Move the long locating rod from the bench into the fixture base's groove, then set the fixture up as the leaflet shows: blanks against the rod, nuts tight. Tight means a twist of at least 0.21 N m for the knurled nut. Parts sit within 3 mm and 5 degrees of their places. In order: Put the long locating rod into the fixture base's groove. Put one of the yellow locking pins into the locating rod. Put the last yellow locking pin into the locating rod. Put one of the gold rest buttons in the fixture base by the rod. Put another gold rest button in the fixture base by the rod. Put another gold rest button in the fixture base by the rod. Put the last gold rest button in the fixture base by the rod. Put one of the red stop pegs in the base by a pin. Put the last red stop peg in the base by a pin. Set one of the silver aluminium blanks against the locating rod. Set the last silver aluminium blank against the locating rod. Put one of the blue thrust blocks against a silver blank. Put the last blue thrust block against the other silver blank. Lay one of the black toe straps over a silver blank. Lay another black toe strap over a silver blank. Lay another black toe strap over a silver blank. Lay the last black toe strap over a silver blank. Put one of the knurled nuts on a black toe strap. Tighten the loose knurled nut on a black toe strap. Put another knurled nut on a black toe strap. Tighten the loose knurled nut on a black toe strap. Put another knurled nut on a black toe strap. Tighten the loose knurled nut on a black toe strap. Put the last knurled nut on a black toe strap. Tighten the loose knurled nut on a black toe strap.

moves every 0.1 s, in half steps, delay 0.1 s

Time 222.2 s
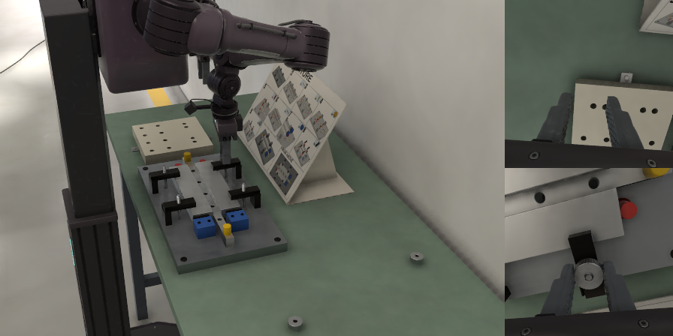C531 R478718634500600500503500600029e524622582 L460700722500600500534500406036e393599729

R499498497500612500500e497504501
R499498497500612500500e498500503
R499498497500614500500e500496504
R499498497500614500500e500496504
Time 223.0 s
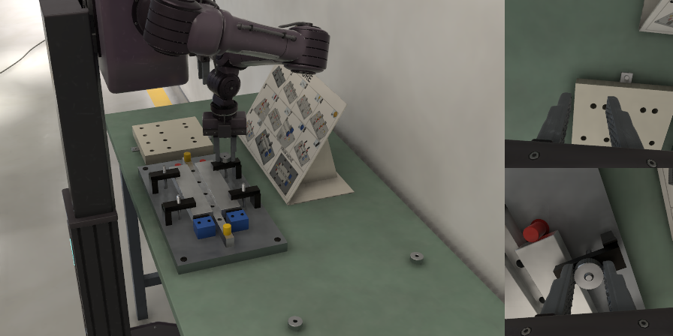C531 R479718634500600500599500485029e523624581 L460700722500600500534500406036e393599729

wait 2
R499498497500500500500
R499498497500500500510
R499498497500500500509
hold
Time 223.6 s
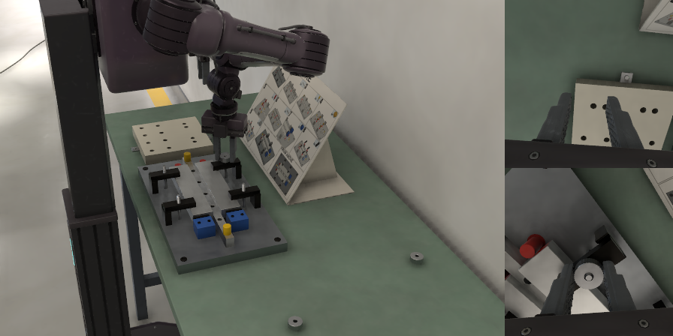C531 R479718634500600500597500475029e523624581 L460700722500600500534500406036e393599729

hold
R498498496
hold
R498498496500492500500
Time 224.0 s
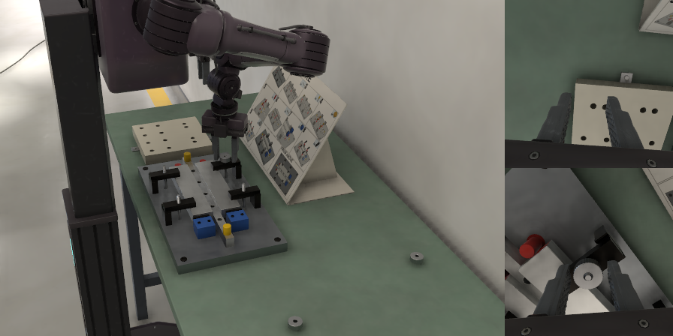C531 R479718634500600500597500475038e523624581 L460700722500600500534500406036e393599729

R499498497500452500500
R498500499500410500500
R498500499500392500500e503462523
R499498497500388500500
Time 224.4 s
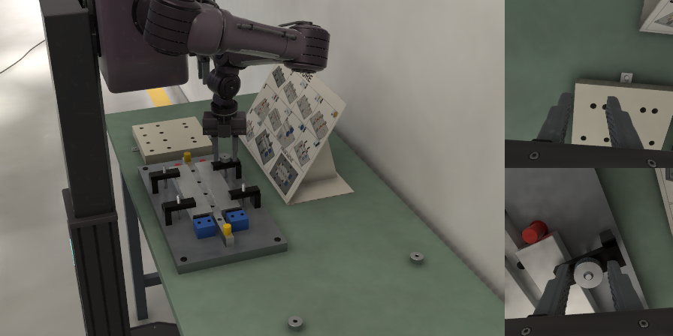C531 R479718634500600500598500520038e524619584 L460700722500600500534500406036e393599729

R499498497500388500500
R498498496500388500500e497460524
R498498496500388500500
R499498497500388500500
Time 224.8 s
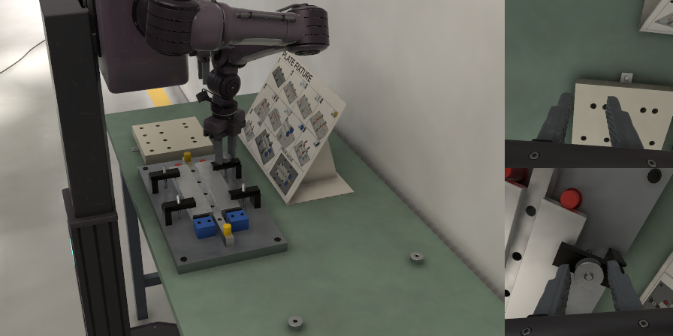C531 R479718634500600500549500587038e523610590 L460700722500600500534500406036e393600729

R499500497500388500500e495474516
R499500497500388500500e499488506
R499498497500388500500e498498503
R499498497500386500500e501504498
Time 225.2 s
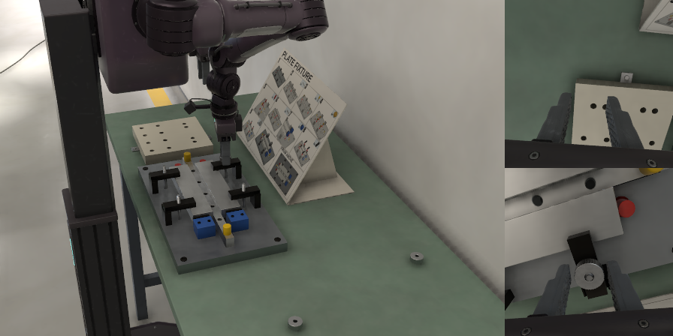C531 R478718634500600500466500594038e522607592 L460700722500600500534500406036e393599729

R499498497500388500500e498498503
R499500497502388501500e499496502
R498500499502388501500e502502497
R499498497500388500500e501502498
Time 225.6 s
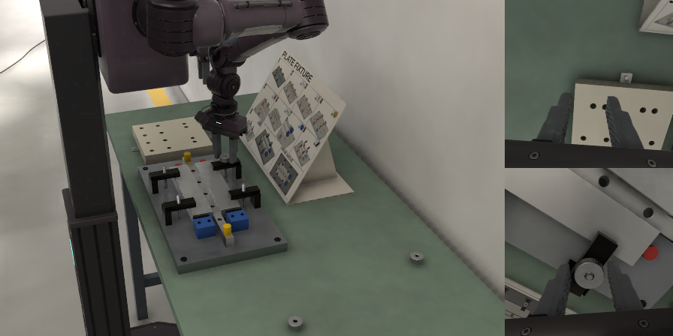C531 R479718634500600500411500546038e522607592 L460700722500600500534500406036e393599729

R499498497500388500500e498498503
R499500497500386500500e499500502
R499500497500386500500e499500502
R499498497500388500500e499500502
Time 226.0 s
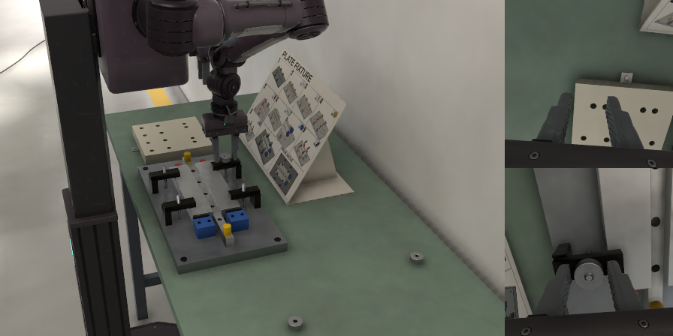C531 R479718634500600500412500453038e522607592 L460700722500600500534500406036e393599729

R498498499500388500500e501504498
R498498499502396501462e499496502
R499500497502436501500
R498500496500478500500
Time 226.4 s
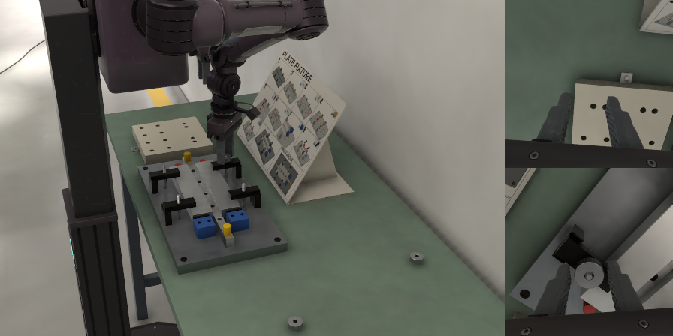C531 R479718634500600500471500404038e522606592 L460700722500600500534500406036e393599729

hold
R499498497
hold
R499498497500506500500
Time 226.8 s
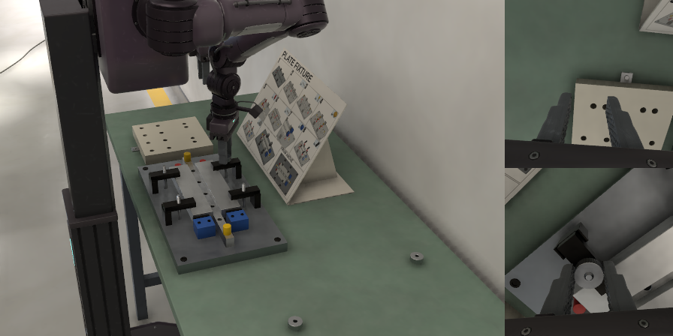C531 R478718634500600500475500403029e522606592 L460700722500600500534500406036e393599729

R499498497500546500500
R499498497500590500500
R499498497500610500500
R499498497500612500500
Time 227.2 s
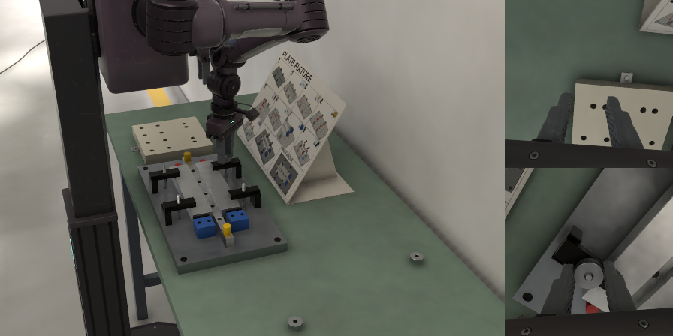C531 R478718634500600500435500424029e523612589 L460700722500600500534500406036e393599729

R499498497500612500500
R499498497500614500500
R499498497500614500500
R499498497500612500500e497530486
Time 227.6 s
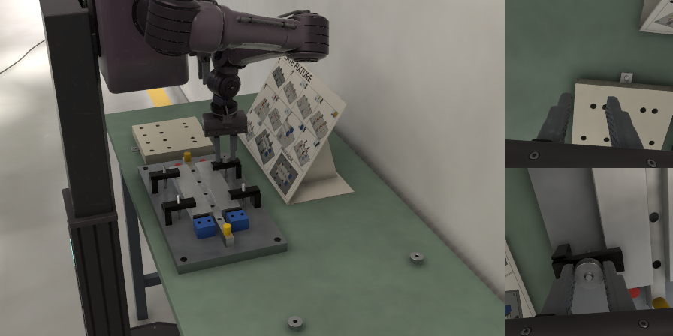C531 R478718634500600500400500500029e524621583 L460700722500600500534500406036e393599729

R499498497500612500500e498512496
R499498497500612500500e498500503
R499498497500612500500e499500502
R499498497500612500500e500494504
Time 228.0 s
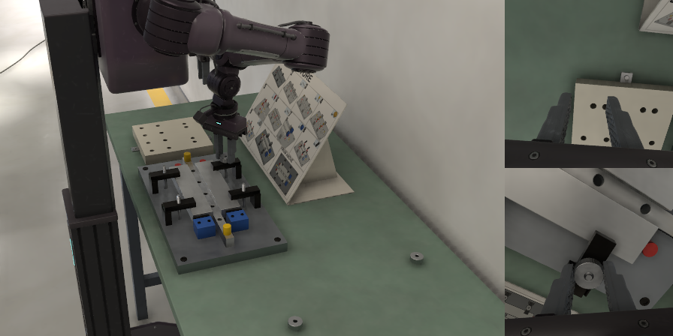C531 R479718634500600500434500575029e524622582 L460700722500600500534500406036e393599729

R499498497500614500500e499502502
R499498497500614500500e499500502
R499498497500612500500e500502500
R499498497500612500500e499500502
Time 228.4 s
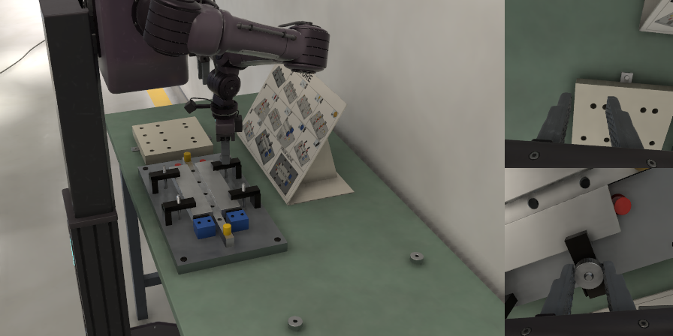C531 R479718634500600500514500599029e524622582 L460700722500600500534500406036e393599729

R499498497500614500500e501496503
R499498497500614500500e499500502
R499496497500612500500e500502500
R499496497500612500500e500500500 L499498497
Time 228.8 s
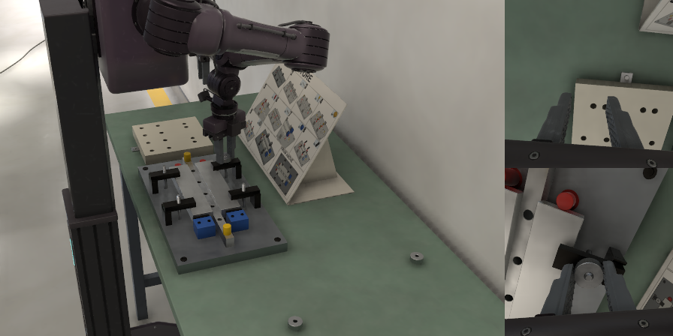C531 R479718634500600500584500554029e524623582 L460700722500600500534500406036e393600729

R499496497500612500500e501494503
R499496497500606500500e500500500
R499496497500566500500
hold
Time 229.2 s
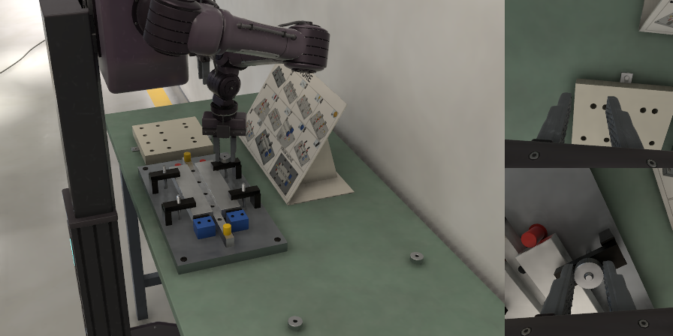C531 R478718634500600500598500479029e524623582 L460700722500600500534500406036e393600729

R499496497500504500500
hold
hold
R499496497500500500510
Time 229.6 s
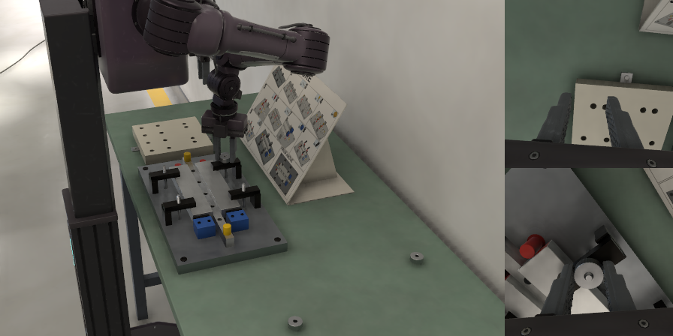C531 R478718634500600500597500474029e523623582 L460700722500600500534500406036e393600729

R499496497500500500509
hold
hold
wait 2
R498500496500492500500
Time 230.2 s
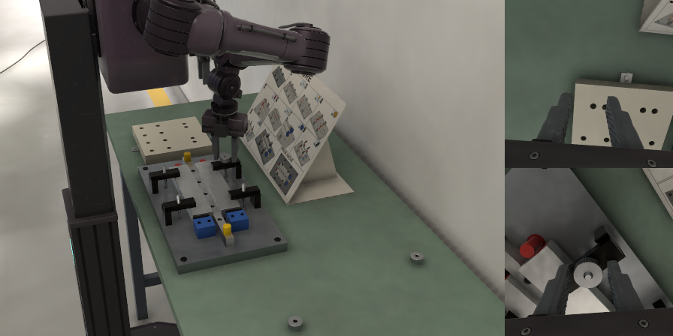C531 R479718634500600500597500475038e524623582 L460700722500600500534500406036e393600729

R497500498500452500500
R498500499500410500500e502468520
R499498497500390500500
R498498496500388500500
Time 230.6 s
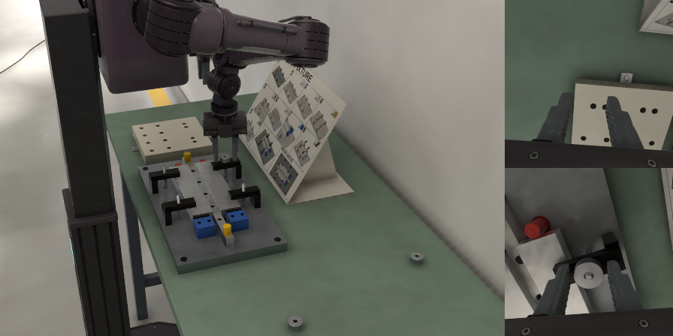C531 R478718634500600500595500531038e524618585 L460700722500600500534500406036e393600729

R499498497500388500500e497460524
R499498497500386500500
R499498497500388500500e494456526
R498500496502388501500e494470517
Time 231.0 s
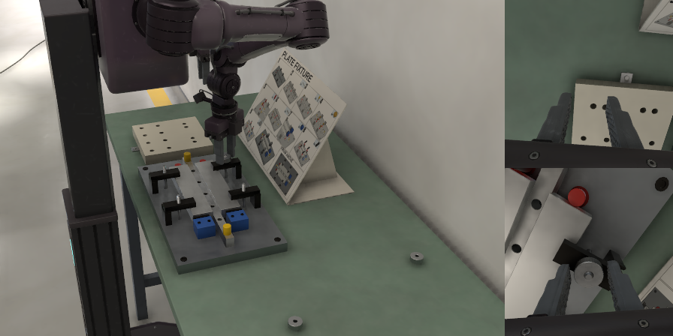C531 R478718634500600499548500587038e523611589 L460700722500600500534500406036e393600729

R499500497502388501500e498482508
R499498497500388500500e498498503
R499498497500388500500e500502500
R499500497500388500500e498500503
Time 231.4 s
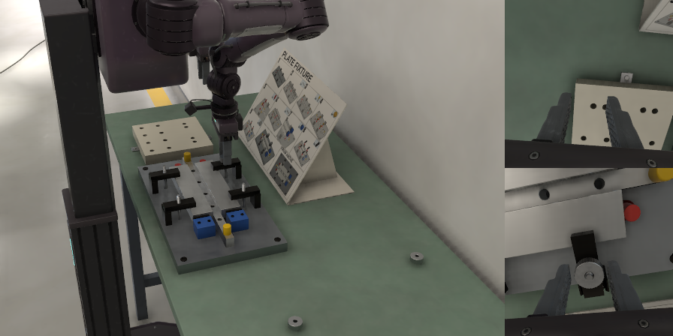C531 R478718634500600499466500594038e522607592 L460700722500600500534500406036e393599729

R501498498501388498500e500502500
R498498499500388500500e498500503
R498500496500386500500e498498503
R499500497502388501500e501500498
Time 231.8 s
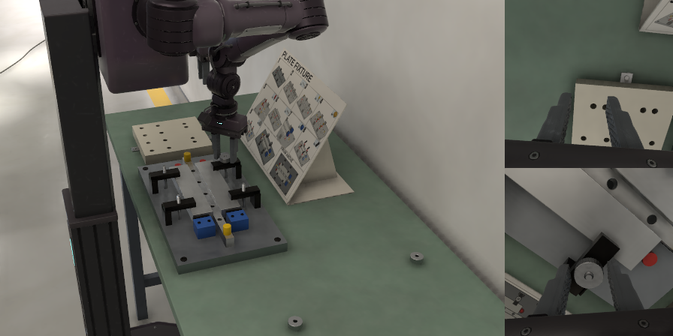C531 R479718634500600499403501525038e522607592 L460700722500600500534500406036e393599729

R499498497502388501500e503502495
R499498497500388500500e499500502
R499498497500386500500e499498502
R498500499500386500500e499500502
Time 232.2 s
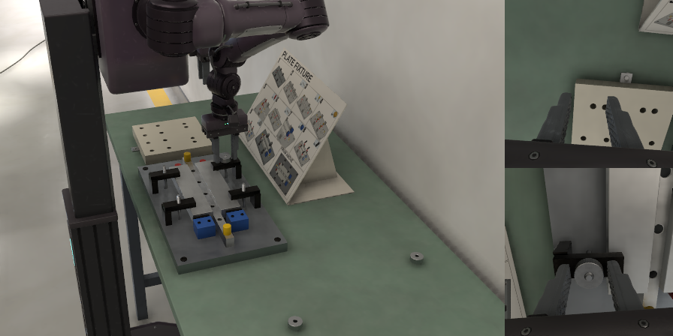C531 R479718634500600500417500444038e522606592 L460700722500600500534500406036e393600729

R498500499500388500500e499502502
R498498496500396500462e503506495
R498498496500436500500
R499500497500478500500e501504498
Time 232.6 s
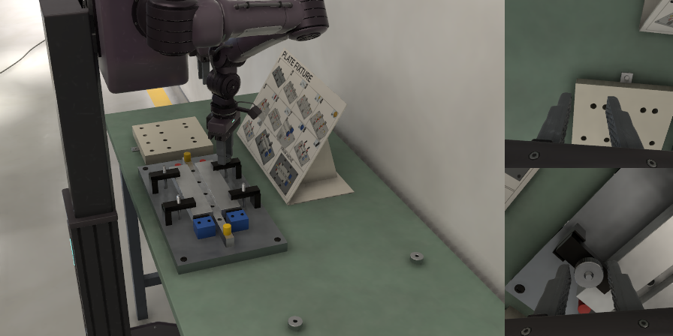C531 R478718634500600500473500404038e523607591 L460700722500600500534500406036e393599729

hold
hold
hold
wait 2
R499498497500546500500
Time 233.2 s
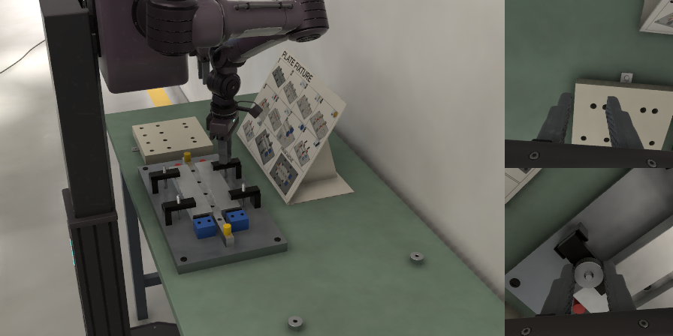C531 R478718634500600500475500403029e523608591 L460700722500600500534500406036e393600729

R499498497500592500500
R499498497500608500500
R499498497500608500500
R499498497500608500500
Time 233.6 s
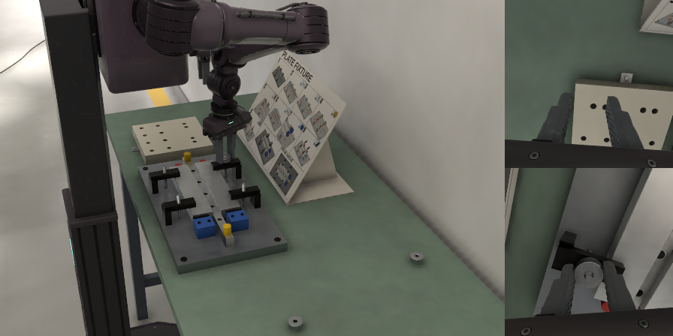C531 R478718634500600500421500438029e524613588 L460700722500600500534500406036e393600729

R499498497500610500500
R499498497500610500500
R499498497500608500500e499512495
R499498497500610500500e499500502
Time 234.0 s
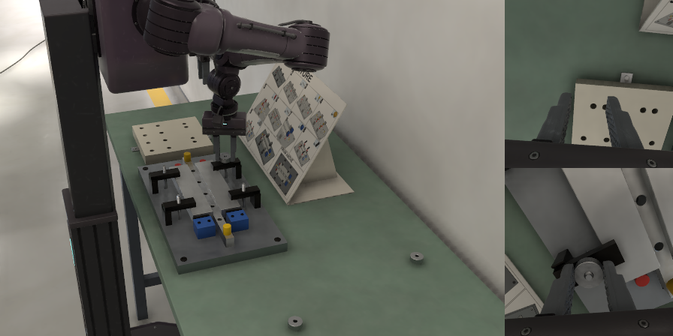C531 R479718634500600500403500526029e524622583 L460700722500600500534500406036e393599729

R499498497500610500500e498500503
R498498496500608500500e497506501
R498498496500608500500e498500503
R498498496500610500500e499494506
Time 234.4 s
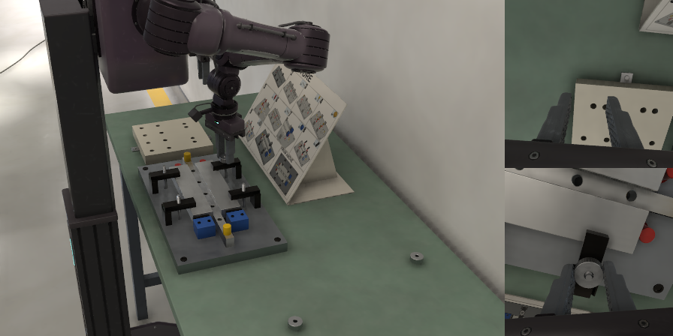C531 R479718634500600500445500584029e524622582 L460700722500600500534500406036e393600729

R498498496500610500500e498500503
R498498496500608500500e499500502
R498498496500608500500e499502502
R498498496500608500500e499502502
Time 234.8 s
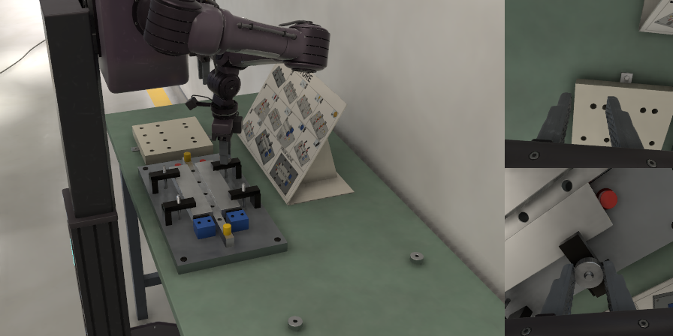C531 R479718634500600500525500597029e524622583 L460700722500600500534500406036e393599729

R499498497500610500500e498506499
R499498497500610500500e500494504
R499498497500608500500e499500502
R499498497500608500500e500500500
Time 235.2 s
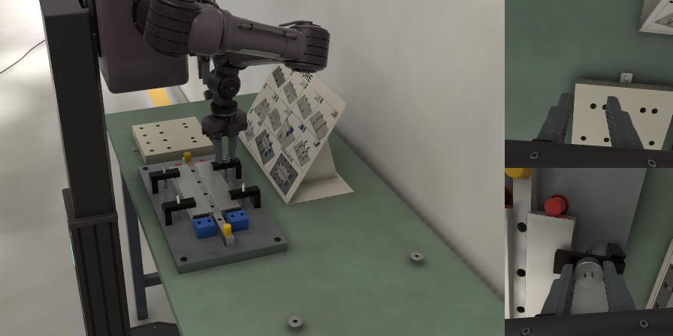C531 R479718634500600500592500538029e524622582 L460700722500600500534500406036e393599729

R499498497500610500500e499506497
R499498497500610500500e502496501
R499498497500602500500
R499498497500564500500e499506497
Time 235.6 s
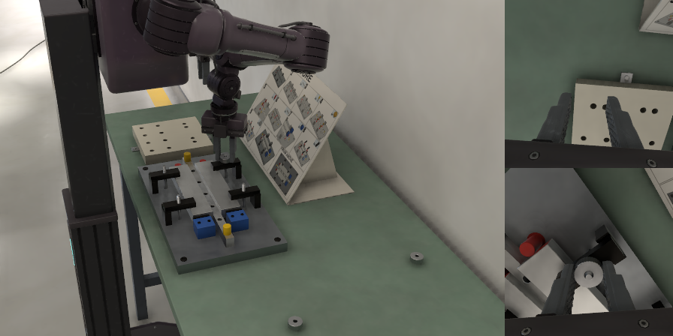C531 R478718634500600500595500468027e524623582 L460700722500600500534500406036e393599729

hold
hold
hold
R499498497500530500500
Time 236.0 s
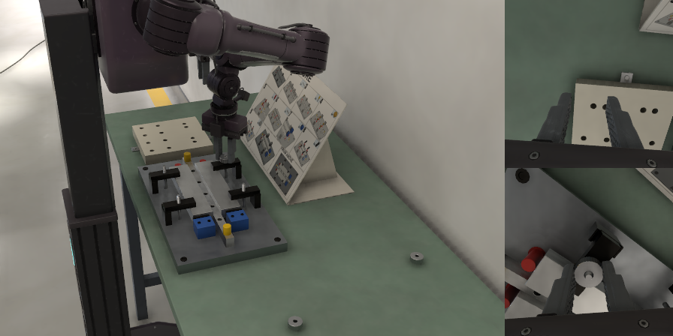C531 R478718634500600500587500451027e523623582 L460700722500600500534500406036e393599729

R499498497500554500500
R499498497500542500500
hold
hold
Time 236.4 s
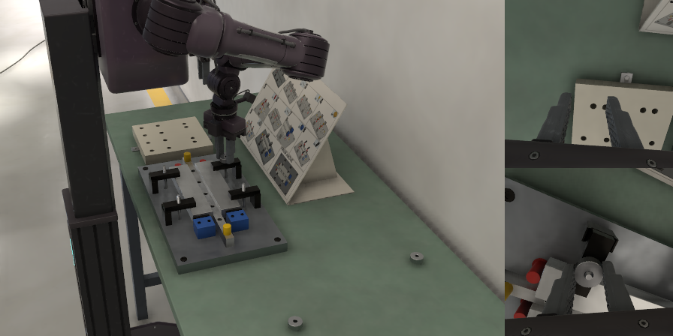C531 R478718634500600500572500431027e523626581 L460700722500600500534500406036e393599729

hold
R501498498500504500511
hold
hold
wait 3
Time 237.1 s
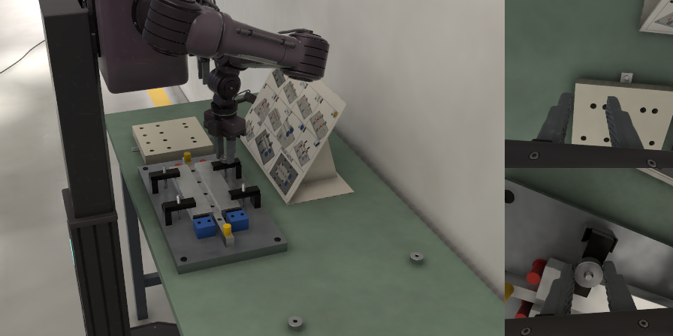C531 R479718634500600500571500430037e523626580 L460700722500600500534500406036e393599729

R498498496501476498500
R495498497503434499500
R497498498502408501500e503468518
R499498497500398500500
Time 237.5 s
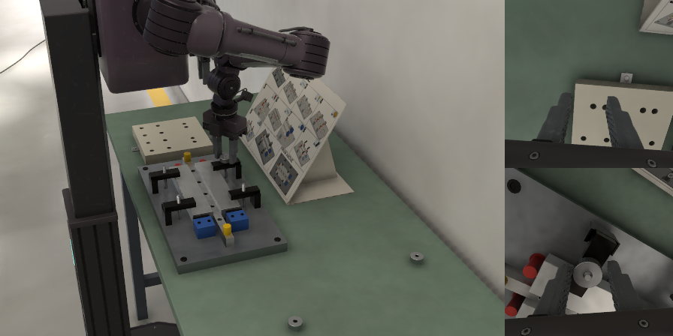C531 R478718634500600500590500456038e524622582 L460700722500600500534500406036e393599729

R499498497500420500462
R499500497500462500500
hold
hold
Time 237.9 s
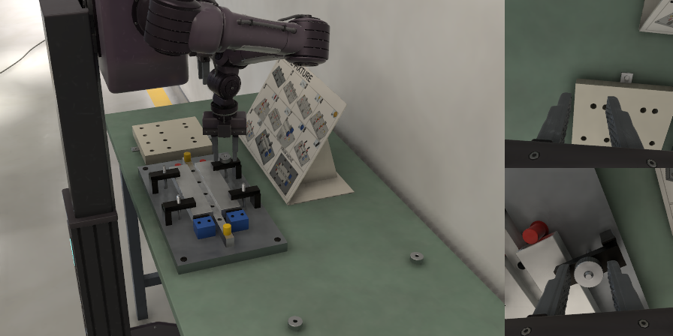C531 R479718634500600500600500501028e524619584 L460700722500600500534500406036e393599729

R499498497
hold
R499498497500516500500
R499498497500544500500
